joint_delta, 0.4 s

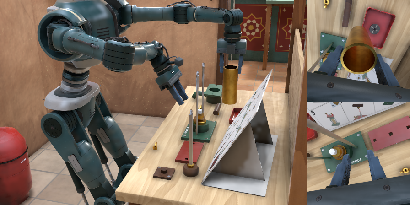R joints 88 33 -103 124 49 -82 -73, 440 -86 164, 52 0 -85, -15 -98 -10, 32. L joints 90 19 -86 60 88 -94 -49, 589 128 223, 0 1 -100, 100 0 0, 60. Torso joints 420. Base. Camera 744 -1389 681, -28 89 -37, 96 29 -3

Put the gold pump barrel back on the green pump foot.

R531669613407761499568500 L543373506490531471620488 T498 B500500500
